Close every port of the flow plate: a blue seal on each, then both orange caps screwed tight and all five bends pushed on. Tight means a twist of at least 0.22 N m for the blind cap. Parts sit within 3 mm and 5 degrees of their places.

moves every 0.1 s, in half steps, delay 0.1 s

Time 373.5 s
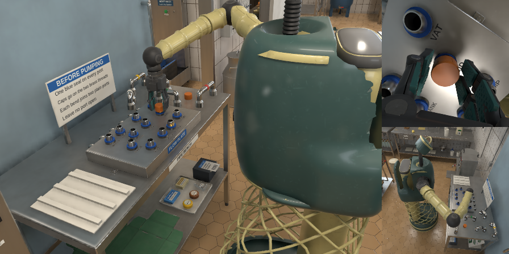C531 R455664578500600500599500487049e546583654

R498500499500396500500e501504502
R499498498500396500500
R501498498500398500500
R501500498500398500500e500502500
R500500500500396500500
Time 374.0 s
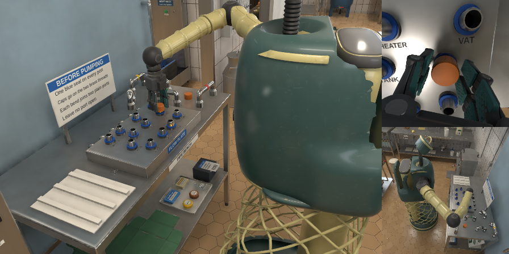C531 R455664578500600500566500575049e546583654

R500500500500396500500
R500498500500398500500e500506500
R501498498500416500480
R501500498500456500500
hold
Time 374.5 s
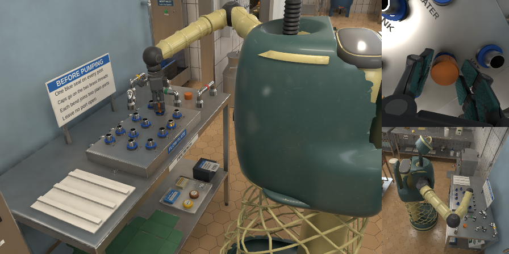C531 R455664578500600500477500597046e546584654

hold
hold
hold
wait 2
R500500500500544500500
R500500500500586500500
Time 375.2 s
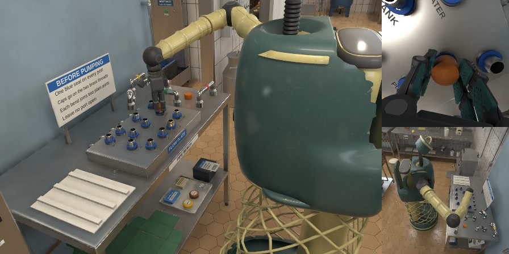C531 R455664578500600500488500599039e546584654

R500500500500604500500
R500500500500604500500e502500501
R500500500501604498500
R500500500501604498500e496504499
R500500500502604501500
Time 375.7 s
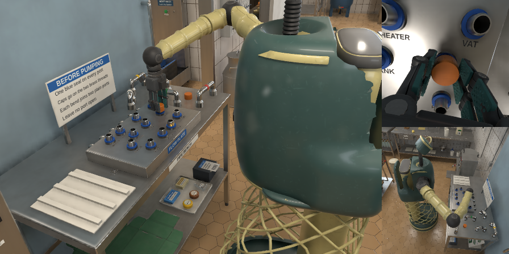C531 R455664578500600500568500573039e546583654

R500500500502604501500
R500500500501602498500
R500500500501604498500e498502499
R500500500502606499500
R500500500502604499500
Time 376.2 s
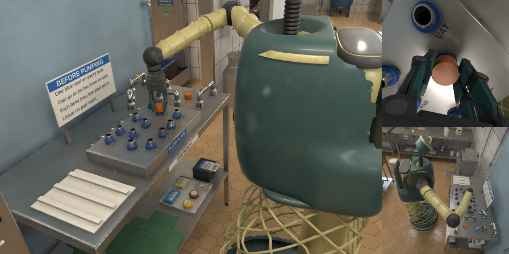C531 R455664578500600500599500485039e546584654

R500500500501604498500
R500500500501604498500e498500499
R500500500501604498500
R500500500501604498500
R500500500501604498500e496504499
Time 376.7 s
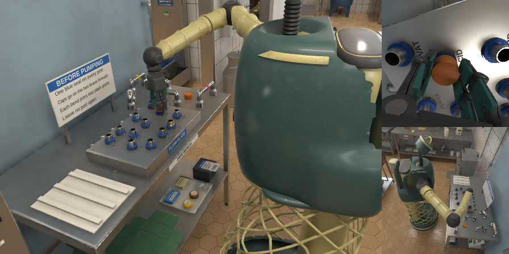C531 R455664578500600500544500410039e546583654

R500500500501606498500
R500500500500604500500
R500500500500602500500
R500500500501604498500e498500499
R500500500502604501500
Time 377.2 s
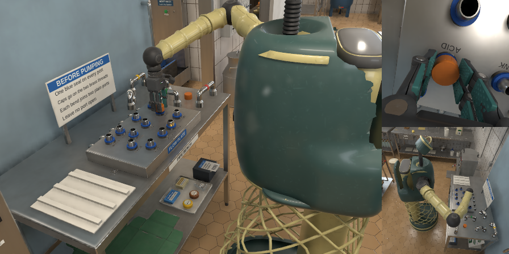C531 R455664578500600500450500414039e546583654

R500500500502604501500
R500500500501604498500e498498499
R500500500501602498510
R500498500502572499500
R500498500502532501500
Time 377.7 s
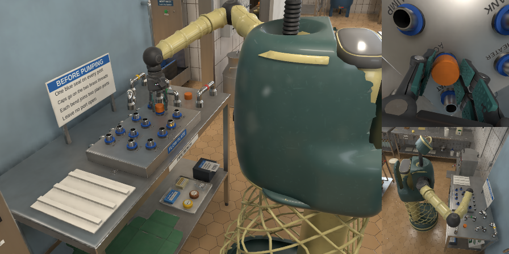C531 R455664578500600500400500494050e546582653

hold
R501500498500498500500
R499500498501468498500
R499500498501428498500e498506501
R501500498498402499500
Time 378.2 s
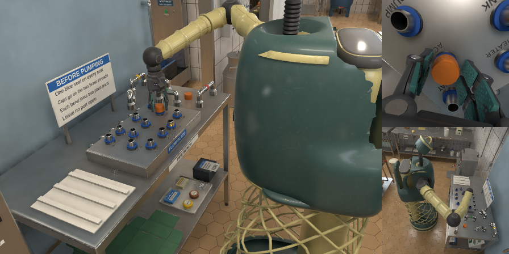C531 R455664578500600500404500472049e545582653

R502500501498396499500
R500498500500398500500
R499498498500398500500e498502499
R501500498500396500500
R500500500500396500500
